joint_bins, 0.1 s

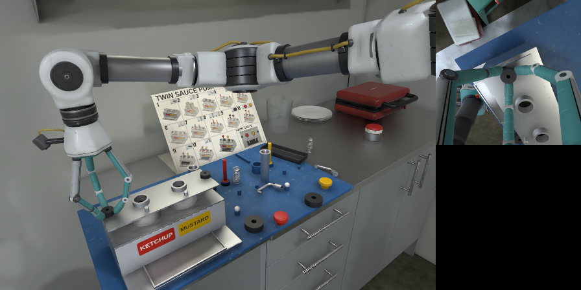R joints 73 43 -64 69 -107 98 -44, 631 -282 153, 0 1 -100, -40 -92 0, 20, tips 0 -16 199, 14 9 199, -14 9 199. Torso joints 499. Base. Camera 381 203 525, 1 -90 -43, -100 2 -6

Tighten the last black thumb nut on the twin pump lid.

127 128 130 128 126 129 170 7 128 130 127 126 127 126 130 126 127 128 128 128 128
